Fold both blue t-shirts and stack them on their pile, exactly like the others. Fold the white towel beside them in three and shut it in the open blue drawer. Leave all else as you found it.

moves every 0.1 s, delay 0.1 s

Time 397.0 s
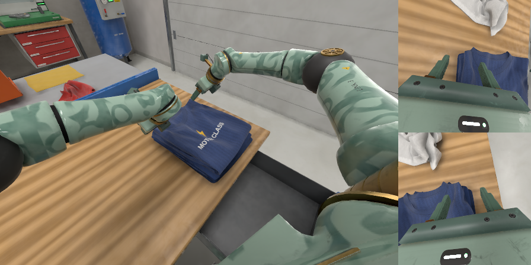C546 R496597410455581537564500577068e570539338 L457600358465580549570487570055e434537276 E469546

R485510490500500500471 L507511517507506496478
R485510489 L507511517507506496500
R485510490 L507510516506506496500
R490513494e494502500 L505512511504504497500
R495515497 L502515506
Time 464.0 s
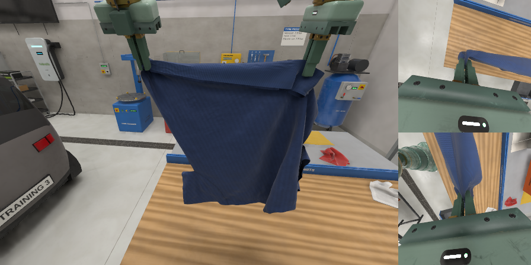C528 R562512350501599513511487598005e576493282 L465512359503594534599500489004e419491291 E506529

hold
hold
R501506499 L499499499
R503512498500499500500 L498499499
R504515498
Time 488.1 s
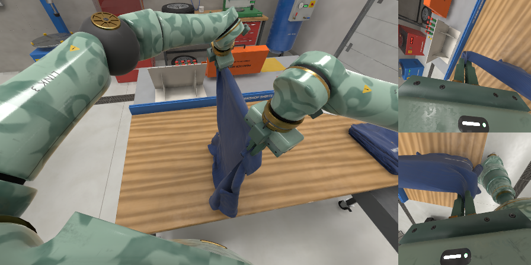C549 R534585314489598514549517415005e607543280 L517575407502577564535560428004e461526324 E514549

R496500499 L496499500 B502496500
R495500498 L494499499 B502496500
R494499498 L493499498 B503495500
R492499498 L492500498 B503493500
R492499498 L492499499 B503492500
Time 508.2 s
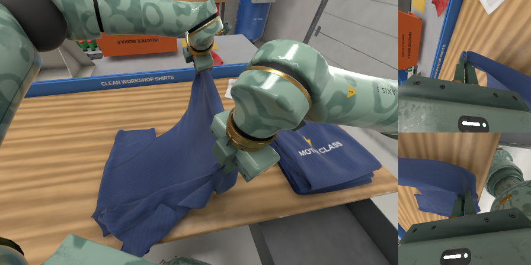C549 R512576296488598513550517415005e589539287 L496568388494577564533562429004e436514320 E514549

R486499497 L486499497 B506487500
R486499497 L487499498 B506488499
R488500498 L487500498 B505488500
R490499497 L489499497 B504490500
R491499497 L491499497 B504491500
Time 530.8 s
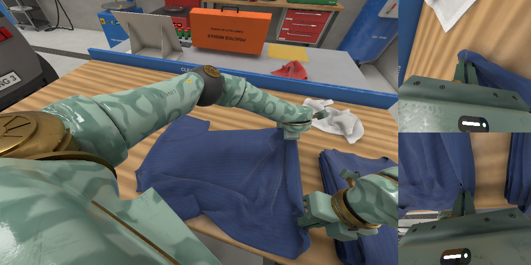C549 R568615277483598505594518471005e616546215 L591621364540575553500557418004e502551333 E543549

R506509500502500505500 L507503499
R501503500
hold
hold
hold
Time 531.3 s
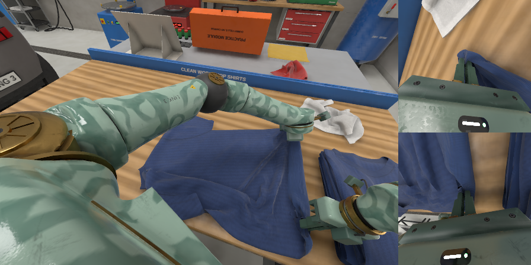C549 R571620277475597508592526471004e617550210 L594623363542575551501557418004e504553330 E543549

R500499500
L500499500
R500498500 L501499500
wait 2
R499500500
hold
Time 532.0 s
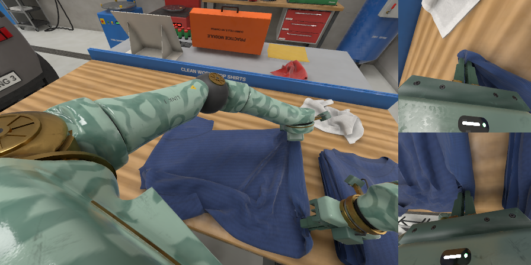C549 R571619277475597508592526471004e617550210 L594623363542575551501557418004e504554330 E543549

hold
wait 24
R500499500499500499510
R501499500499500498513
R501499499499501498500
R501499499499501498509
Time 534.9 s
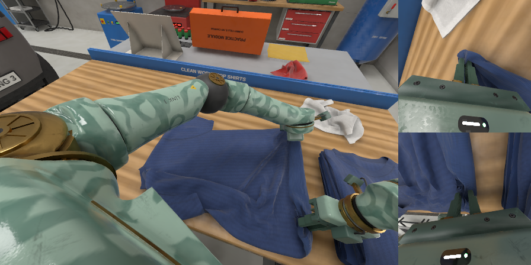C549 R571619277477597507593524471017e616549211 L594623363542575552501557418004e504554330 E543549

R501499499499500498500
R501498499499500498500
R505495498499500497500
R509492496499500496500
R511491495499500495500
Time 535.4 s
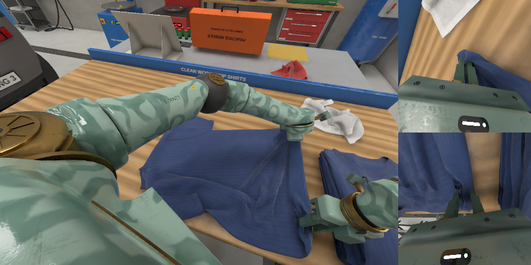C549 R573618276482598505593519470026e616548212 L594623363542575551501557418004e504554330 E543549

R510489495499500495503
R506483496498504497500
R502477496498509498504
R501474497498512498500
R501474497498512498503
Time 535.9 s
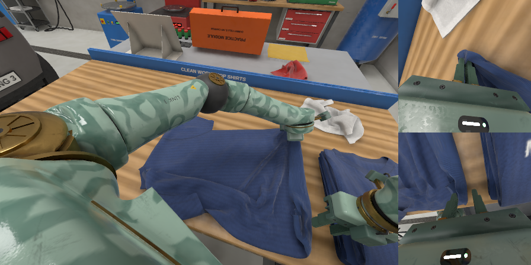C549 R576609274488599504591512461033e617542210 L594623363542575552501557418004e504554330 E543549

R500474497498511499500
R500474497498511499504
R500474497498511499500
R500476497498511499500
R500485498498507499500
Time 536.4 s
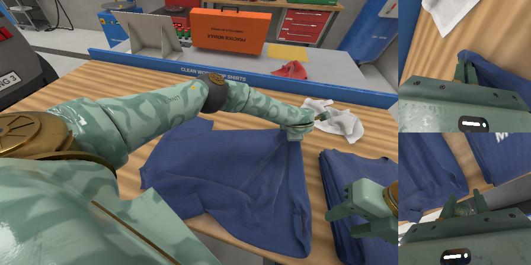C549 R577594272491600503580509441040e618533208 L594623364542575552501557418004e504554330 E543549

R500495499
hold
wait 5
R499500499
hold
hold
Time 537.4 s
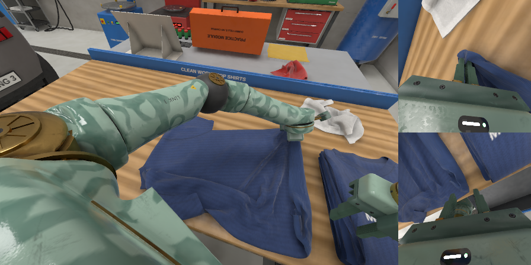C549 R577593272492600502579508439040e618532209 L594623363542575552501557418004e504554330 E543549

hold
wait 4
R495509503500495499496
R490518507500490498493
R487522509500488497500
R487522509501488497497
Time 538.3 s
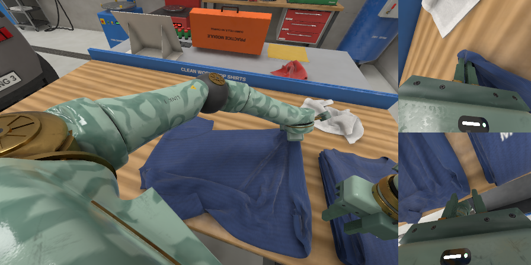C549 R574598274494600501584506447033e617534212 L594623363542575552501557418004e504554330 E543549

R487522508501488497500
R488522508500489497496
R488522509500489497500
R488521509500489498500
R492512505501493499500
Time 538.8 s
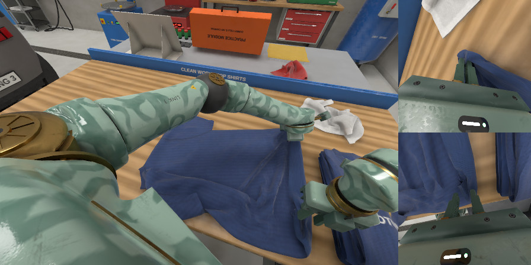C549 R567610279499600500594501466026e613539223 L594623363542575552501557418004e504554330 E543549

hold
R500500499
R500500500500500500500
hold
hold
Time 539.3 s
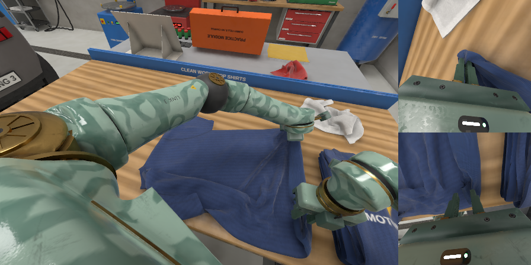C549 R566612280500600500595500470026e611541226 L594623363542575552501557418004e504554330 E543549

R500499499
hold
hold
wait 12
R499506500
R499513499
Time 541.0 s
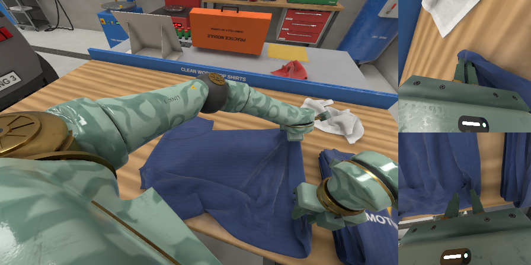C549 R566612280500600500595500470026e611540226 L594623363542575552501557418004e504554330 E543549

R499516499
R500515499
R499515499499500499500
R499514499499500499495
R500508499500500500500
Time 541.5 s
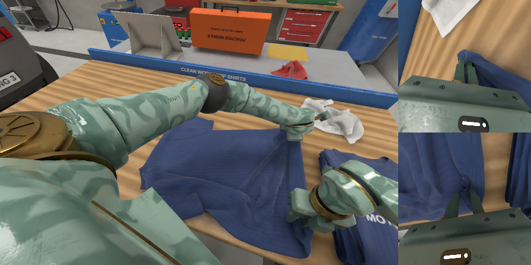C549 R566620280500600500595500470026e610545227 L594623363542575552501557418004e504554330 E543549

R501502499501500500492
R502500499
R502500499500500500493
R502500499
R502499499500500500497
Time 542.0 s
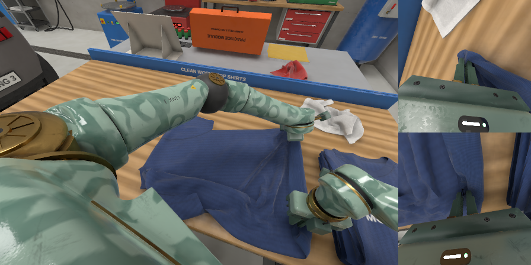C549 R567623279500600500595500470010e611547227 L594623364542575552501557418004e504554330 E543549

R502499499
R502500499500500500495
R502500499
R502500499
hold
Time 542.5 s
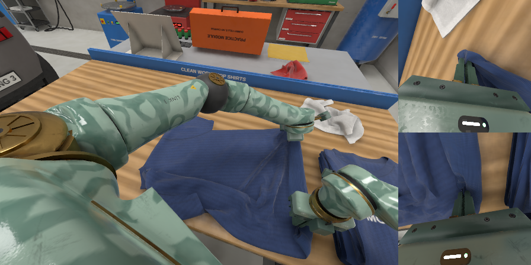C549 R568623279500600500595500470003e611546226 L594623363542575551501557418004e504554330 E543549

hold
hold
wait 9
R501491496500503500500 L499495499
R502483493500507500500 L499490499
R502480492500508500500 L499488499
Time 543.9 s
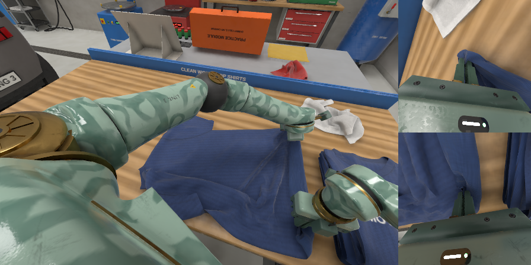C549 R569619277500600500594500466003e612545224 L594621363542575552501557418004e504552331 E543549

R502480492500508500500 L499488498
R502480492499508500500 L499489498
R502480492500508500500 L499489499
R502483490500511499500 L499488499
R503487487499515499500 L500488499
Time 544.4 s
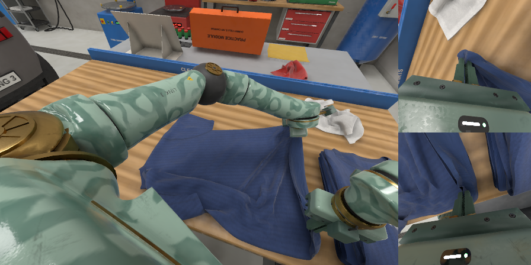C549 R570610273500600501588500453003e614540219 L594615363542575552501557418004e503549332 E543549

R503488487499516500500 L501488498
R503488487500516500500 L501487498
R502488486500516500500 L501488498
R502488486499516500500 L500488499
R503489487499516500500 L500488499
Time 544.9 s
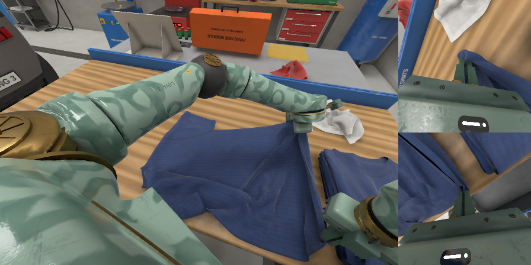C549 R571603266500600501570500429003e617538212 L594609362542575551501556417004e502545333 E543549

R503488487499517499500 L501488499
R502488487499516499500 L501488499
R502489487499515500500 L501488499501500499500
R501493492500509500500 L500493500
R500498497500503500500
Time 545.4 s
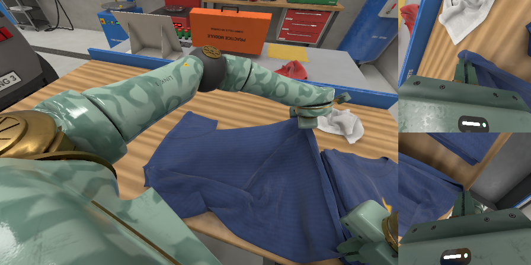C549 R573597260500600500547500412003e619537205 L595603361543574552501557418004e502541334 E543549

R500500499 L499499501500500500500
hold
hold
hold
hold
hold
